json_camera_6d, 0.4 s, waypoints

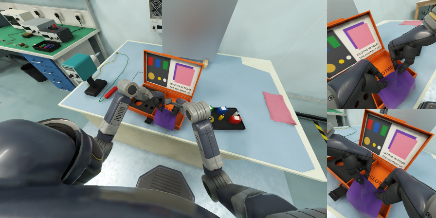R 55 15 612, -35 49 80, 19 -80 57, 0, tips 14 33 125, 17 47 124, 6 45 63, -10 43 56, -22 42 51. L -7 -5 625, 28 73 63, -63 63 -45, 0, tips 17 -37 125, 17 -52 126, 7 -45 63, -10 -43 56, -22 -42 51. Base. Camera 616, 0 -58 -82
{"right": {"position": [0.055, 0.015, 0.612], "rotation": [-0.918, -0.350, -0.186, 0.190, -0.800, 0.569], "gripper": 0.000, "thumb": [0.014, 0.033, 0.125], "index": [0.017, 0.047, 0.124], "middle": [0.006, 0.045, 0.063], "ring": [-0.010, 0.043, 0.056], "little": [-0.022, 0.042, 0.051]}, "left": {"position": [-0.007, -0.005, 0.625], "rotation": [0.722, 0.277, -0.634, -0.635, 0.630, -0.448], "gripper": 0.000, "thumb": [0.017, -0.037, 0.125], "index": [0.017, -0.052, 0.126], "middle": [0.007, -0.045, 0.063], "ring": [-0.010, -0.043, 0.056], "little": [-0.022, -0.042, 0.051]}, "base": [0.000, 0.000, 0.000]}

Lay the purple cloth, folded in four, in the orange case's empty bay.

{"right": {"position": [0.089, -0.024, 0.683], "rotation": [-0.917, -0.351, -0.188, 0.192, -0.803, 0.565], "gripper": 0.001, "thumb": [0.017, 0.054, 0.117], "index": [0.021, 0.029, 0.116], "middle": [0.006, 0.045, 0.063], "ring": [-0.011, 0.043, 0.056], "little": [-0.021, 0.041, 0.052]}, "left": {"position": [0.027, -0.045, 0.697], "rotation": [0.732, 0.271, -0.625, -0.622, 0.640, -0.451], "gripper": 0.000, "thumb": [0.017, -0.058, 0.117], "index": [0.021, -0.032, 0.117], "middle": [0.007, -0.044, 0.063], "ring": [-0.010, -0.043, 0.055], "little": [-0.021, -0.041, 0.052]}, "base": [0.000, 0.000, 0.000]}
